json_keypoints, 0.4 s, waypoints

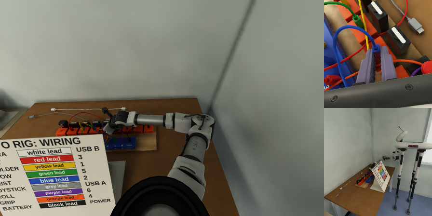R 692 315 863, 27 66 -70, 92 -38 0, 11. Base. Camera 250 -3 1482, 69 -3 -72, -4 -100 0
{"arm": {"points": [659.4, 236.0, 946.7, 677.8, 321.0, 862.5, 706.2, 309.2, 862.5]}, "base": [0.0, 0.0, 0.000]}

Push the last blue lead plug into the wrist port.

{"arm": {"points": [658.7, 236.3, 948.1, 671.7, 323.1, 863.6, 710.3, 307.1, 863.5]}}
